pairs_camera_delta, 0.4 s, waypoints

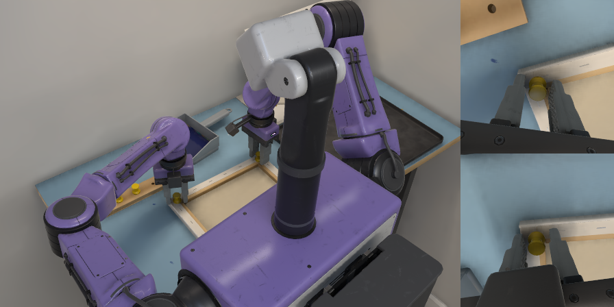R 80 5 1430, 1 74 67, 66 50 -56, 31. L -136 110 1316, 1 74 68, 99 -10 10, 31. Base. Camera 1005, -1 -74 -68

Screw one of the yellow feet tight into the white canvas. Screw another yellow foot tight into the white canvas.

R: position x=-1 y=-1 z=+0 rotation rx=-0.4 ry=-42.4 rz=-38.5 | L: position x=+0 y=-1 z=+0 rotation rx=-0.3 ry=-44.9 rz=-41.0
